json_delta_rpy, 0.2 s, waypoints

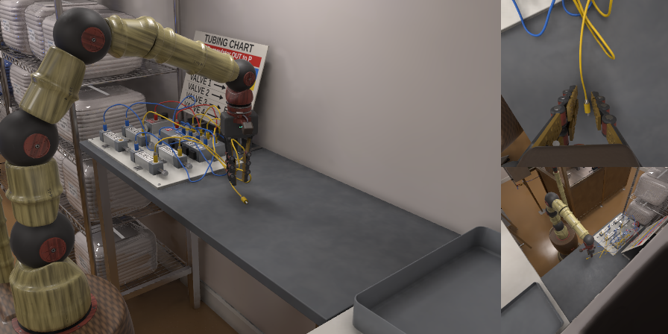R 565 40 65, 0 3 -100, 96 -30 -1, 24. Camera -170 -1027 635, 54 75 -39, 81 -59 0

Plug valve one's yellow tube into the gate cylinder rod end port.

{"arm": {"position": {"x": -1.5, "y": -10.1, "z": -16.0}, "rotation": {"roll": -1.8, "pitch": 0.1, "yaw": 2.0}}}
